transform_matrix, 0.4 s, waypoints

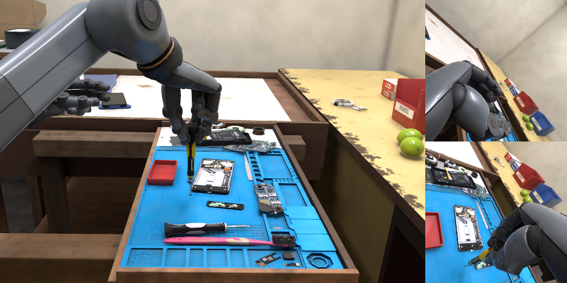R 670 -178 133, 7 3 -100, 94 34 8, 4, tips 17 35 123, 24 57 124, 6 54 125, -14 43 56. L 552 12 157, 89 -45 -2, -45 -89 -5, 43, tips 17 -17 124, 26 -76 125, 6 -76 125, -13 -40 67. Camera 451 -746 353, 39 85 -36, 91 -40 3
right matrix: -0.344 0.936 0.075 0.670 0.939 0.343 0.028 -0.178 0.000 0.080 -0.997 0.133; gripper: 0.004; thumb: 0.017 0.035 0.123; index: 0.024 0.057 0.124; middle: 0.006 0.054 0.125; ring: -0.014 0.043 0.056
left matrix: 0.000 -0.454 0.891 0.552 -0.052 -0.890 -0.454 0.012 0.999 -0.046 -0.023 0.157; gripper: 0.043; thumb: 0.017 -0.017 0.124; index: 0.026 -0.076 0.125; middle: 0.006 -0.076 0.125; ring: -0.013 -0.040 0.067

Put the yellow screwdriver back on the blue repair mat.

right matrix: -0.344 0.936 0.075 0.643 0.939 0.343 0.028 -0.160 0.000 0.080 -0.997 0.147; gripper: 0.000; thumb: 0.017 0.042 0.121; index: 0.024 0.051 0.123; middle: 0.006 0.050 0.123
left matrix: 0.014 -0.454 0.891 0.571 -0.062 -0.890 -0.452 -0.060 0.998 -0.049 -0.041 0.135; ring: -0.013 -0.040 0.066
